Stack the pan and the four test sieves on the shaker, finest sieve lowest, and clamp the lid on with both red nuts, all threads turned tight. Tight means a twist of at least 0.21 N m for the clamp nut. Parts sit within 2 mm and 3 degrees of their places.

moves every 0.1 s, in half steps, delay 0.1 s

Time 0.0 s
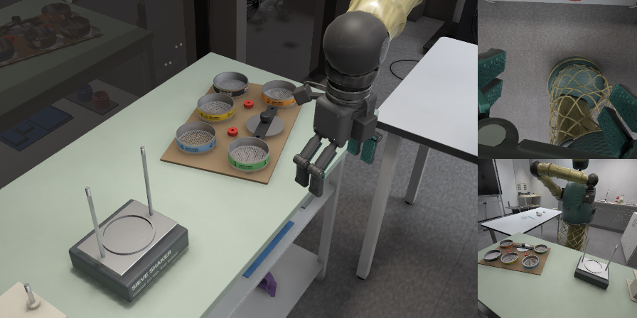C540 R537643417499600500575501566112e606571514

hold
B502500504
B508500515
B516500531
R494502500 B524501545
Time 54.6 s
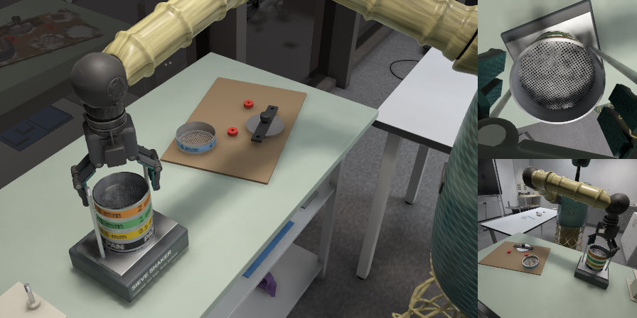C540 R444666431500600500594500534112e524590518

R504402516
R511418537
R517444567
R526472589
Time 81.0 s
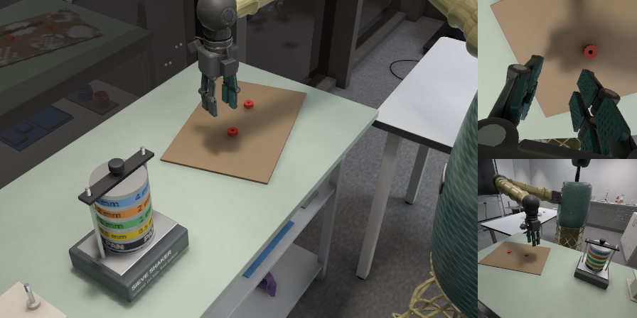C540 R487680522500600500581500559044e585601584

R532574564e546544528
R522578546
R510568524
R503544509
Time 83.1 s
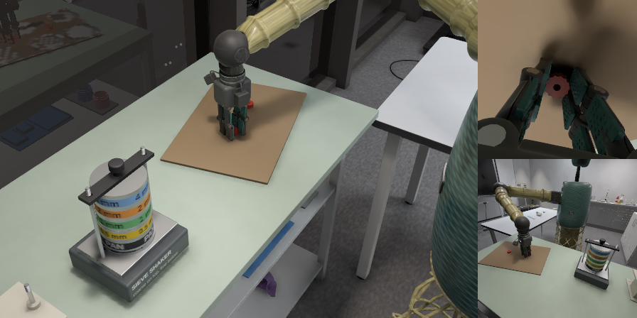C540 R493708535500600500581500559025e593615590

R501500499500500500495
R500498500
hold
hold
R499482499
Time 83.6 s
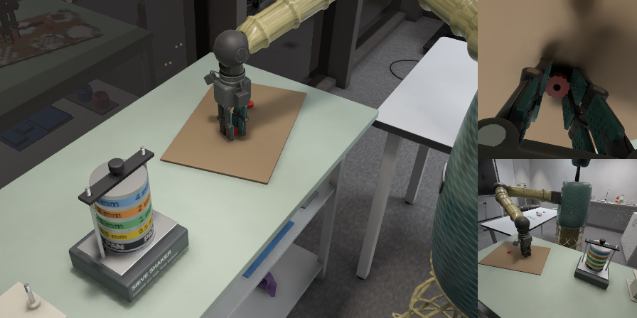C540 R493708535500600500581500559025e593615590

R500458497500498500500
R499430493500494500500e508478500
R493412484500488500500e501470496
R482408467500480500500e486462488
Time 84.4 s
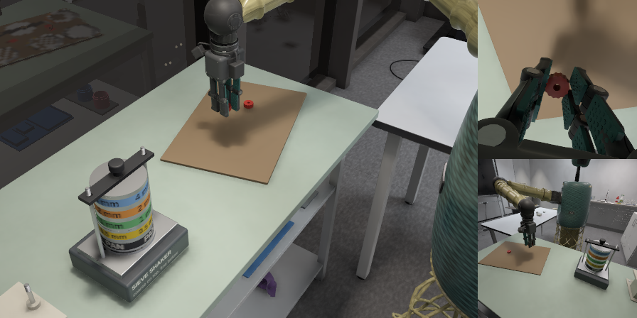C540 R488682524500600500567500574025e588604586

R456456415500472500500
R457456413500470500500
R457456413500470500500
R457456413499472501500
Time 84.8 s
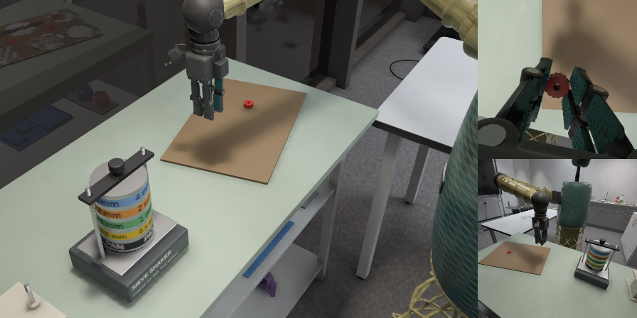C540 R478672506500600500549499587025e573597577

R457454413499472501500e437486450
R457456413500472500500
R457456413500472500500
R457456413499472501500
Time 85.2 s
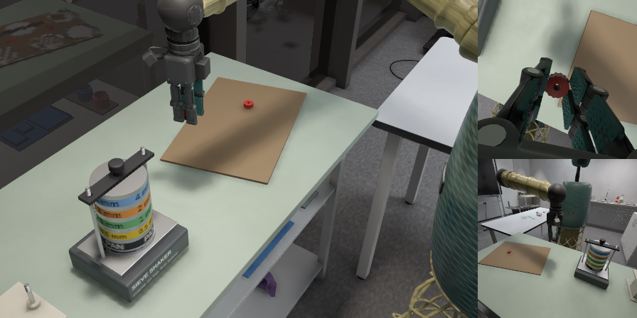C540 R469662487500600500530500595025e558593565

R457456413499470501500
R457456416500470500500
R457456413500472500500
R457458413499472501500
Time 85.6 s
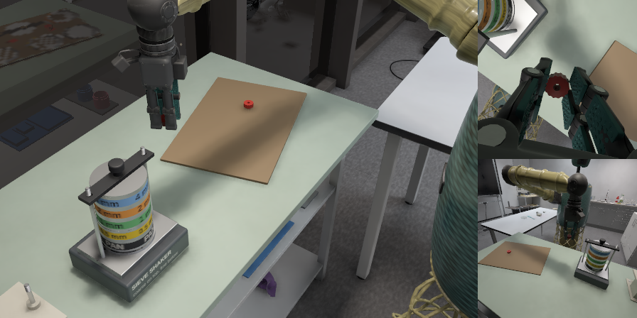C540 R460653468501600500508500600025e545589551

R457460413500472503500
R456462412501472501500
R456468409500472500500
R456474406499470501500
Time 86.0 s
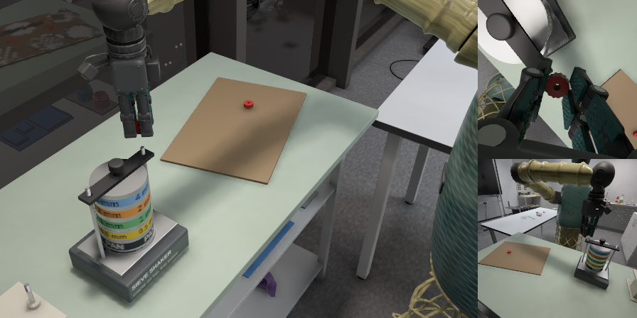C540 R450644449500600500486500599025e534586533

R455480407499470501500
R453484409499472501500
R455490410500474503500
R464496426500478503500
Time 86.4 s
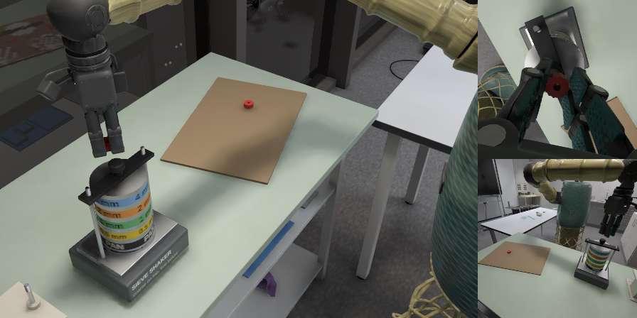C540 R440639429501600500465501594025e524586514

R477498450500484503500
R488498476
hold
R500500500500500500500
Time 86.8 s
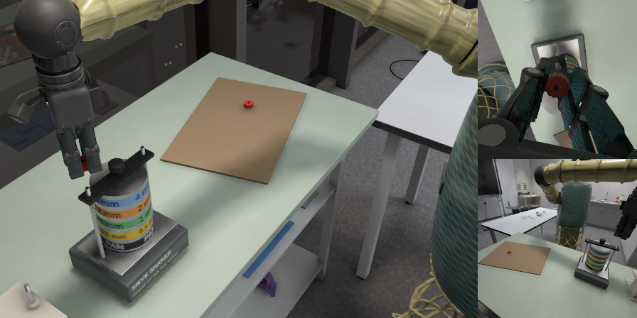C540 R434638417500600500454500589025e519588501

hold
R500504500
R500518500
R499536501
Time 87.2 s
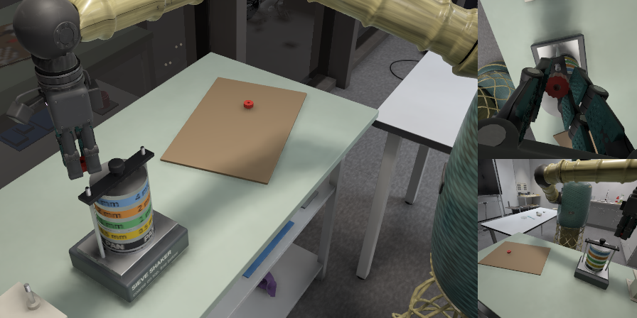C540 R434638417500600500454500589025e519588501

R499544501
R499542501
R500524500
hold
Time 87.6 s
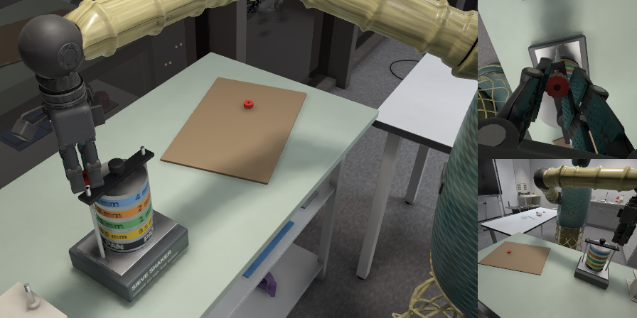C540 R434647417500600500454500589025e518592502

hold
hold
R501504501
R501508501
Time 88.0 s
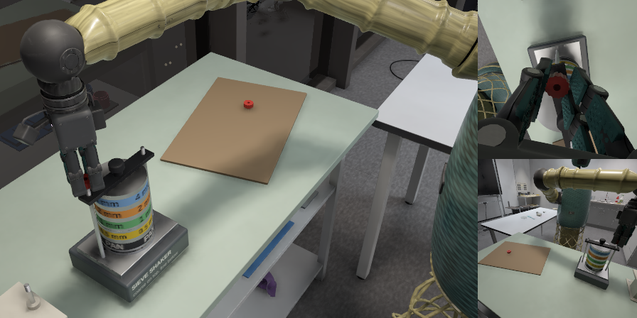C540 R434648417500600500454500589025e518592502

R500510500
R500510500
R500516500
R500518500
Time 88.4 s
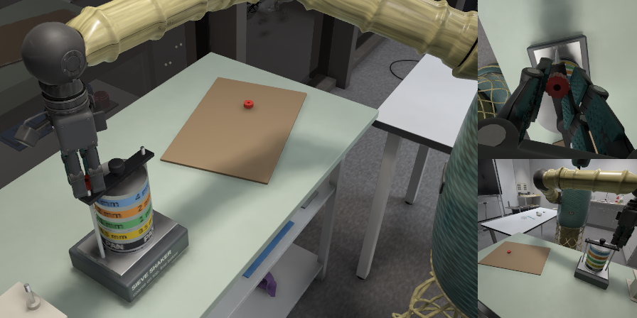C540 R434649417500600500454500589025e518593503

R500516500
R500508500
R501504501
hold
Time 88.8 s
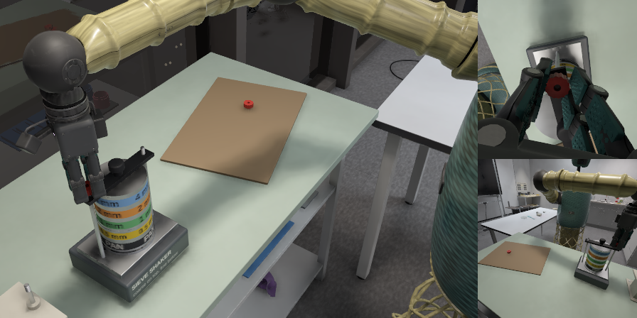C540 R434652417500600500454500589025e518594503

hold
R501504501500544500500e506478497
R501504501500588500500
R501504501501606499500
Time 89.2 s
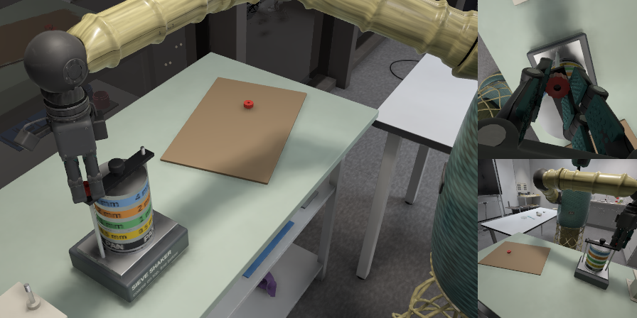C540 R434652417500600499474500597025e518592503

R501504501501606499500
R501504501501606499500
R501504501503608500500
R501504501503608500500e509468486
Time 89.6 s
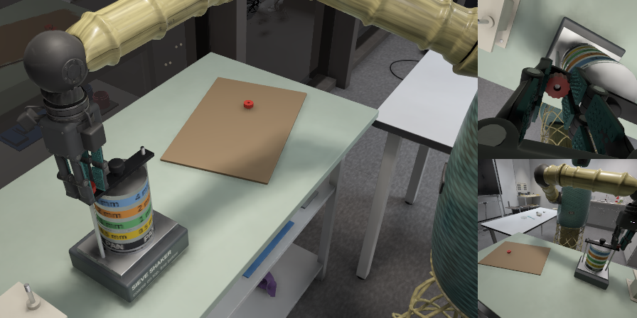C540 R434652417500600499551501586025e519587501

R501504501501606499500
R501504501501606499500
R501504501503608500500
R500504503503608500500
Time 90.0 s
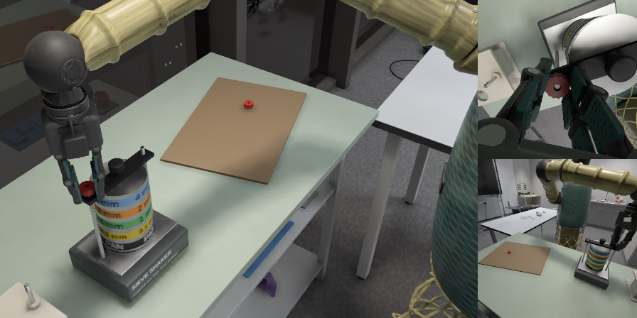C540 R434652417500600500597500524025e521581498

R500504503501606501500e510464482
R500504503501608501500
R500504503503608500500
R500504503503608500500
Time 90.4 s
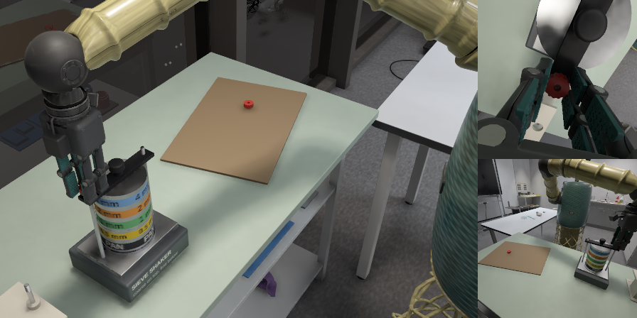C540 R434652417500600499585500447025e523574495

R500504503503610500500e513464470
R500504503501610501500
R500504503503612500500
R499504504503612500500e515462461
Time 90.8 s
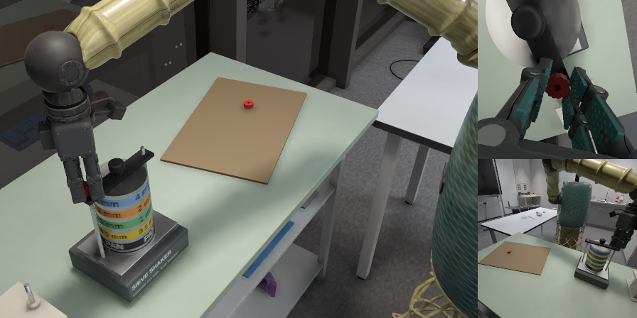C540 R434652417500600499519499402024e526567489

R499504504503612500500
R499504504503612500500
R499504504503612500500e518466452
R499504504503612500500
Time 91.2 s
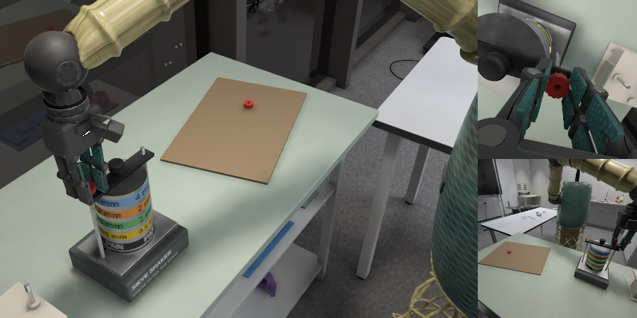C540 R434652417500600499440499420025e529560482

R499504504503614500500
R499504504503612500500e519468442
R500504506503612500500
R500504506504608501500
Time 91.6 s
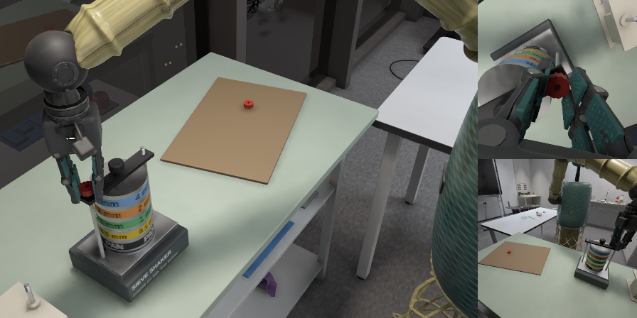C540 R434652417500600498400500491025e533553471

R500504506504600499500
R500502506503592500500e505496479
R499502504503562500500e497504503
hold
